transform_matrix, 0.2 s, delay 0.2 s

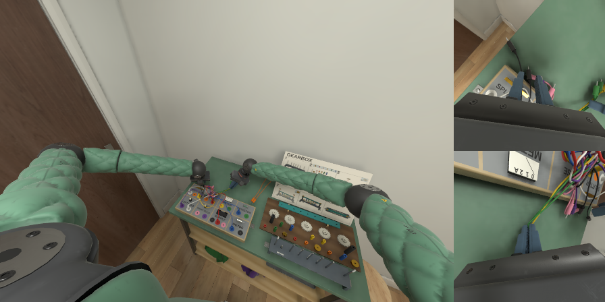R 729 228 30, -21 45 -87, -29 82 50, 3. L 676 412 64, 35 17 -92, 44 -90 0, 24. Camera 146 38 827, 72 28 -63, 36 -93 0
right matrix: -0.933 -0.290 -0.211 0.729 -0.356 0.818 0.452 0.228 0.041 0.497 -0.867 0.030; gripper: 0.003
left matrix: 0.826 0.445 0.345 0.676 0.410 -0.896 0.172 0.412 0.386 0.000 -0.923 0.064; gripper: 0.024

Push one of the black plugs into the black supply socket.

right matrix: -0.933 -0.291 -0.211 0.729 -0.357 0.817 0.452 0.228 0.041 0.497 -0.867 0.030; gripper: 0.000
left matrix: 0.829 0.468 0.306 0.680 0.441 -0.884 0.157 0.411 0.343 0.005 -0.939 0.060; gripper: 0.018
